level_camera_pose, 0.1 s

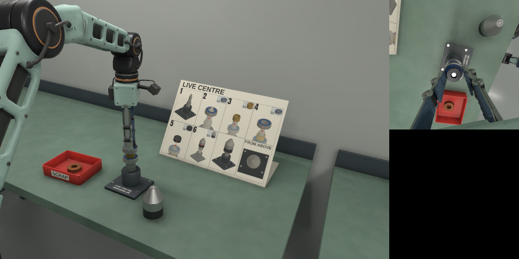R -174 417 840, 1 100 0, 5 0 -100, 41. Base. Camera 582, 2 41 91, 100 -5 0
R456604460501600500505500400041 B500500500

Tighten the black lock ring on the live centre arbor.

R457604460501600500551500414041
